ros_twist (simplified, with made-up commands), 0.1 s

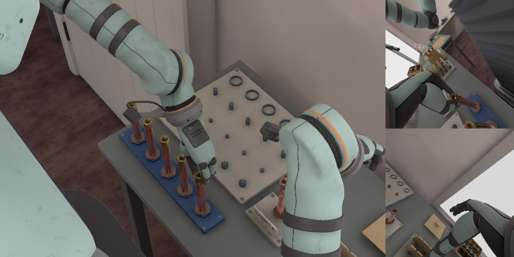R 449 -130 269, 0 0 -100, 100 0 0, 81, tips 13 -10 103, 18 89 104, 3 90 105. L 346 91 122, 1 1 -100, 0 100 1, 5, tips 13 -27 104, 13 -51 105, 5 -37 54. Base. Camera 2 -404 998, 35 52 -78, 79 -61 -4

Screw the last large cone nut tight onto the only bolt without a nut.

right_twist: {linear: {x: 0.000, y: 0.000, z: 0.000}, angular: {x: 0.00, y: 0.00, z: 0.00}}
right_gripper: {position: 0.081}
right_thumb: {thumb_x: 0.000, thumb_y: 0.000, thumb_z: 0.000}
right_index: {index_x: 0.000, index_y: 0.000, index_z: 0.000}
right_middle: {middle_x: 0.000, middle_y: 0.000, middle_z: 0.000}
left_twist: {linear: {x: 0.001, y: -0.007, z: 0.000}, angular: {x: -0.02, y: 0.02, z: -2.01}}
left_gripper: {position: 0.000}
left_thumb: {thumb_x: 0.000, thumb_y: 0.000, thumb_z: 0.000}
left_index: {index_x: 0.000, index_y: 0.000, index_z: 0.000}
left_middle: {middle_x: 0.000, middle_y: 0.000, middle_z: 0.000}
cmd_vel: {linear: {x: 0.000, y: 0.000}, angular: {z: 0.00}}
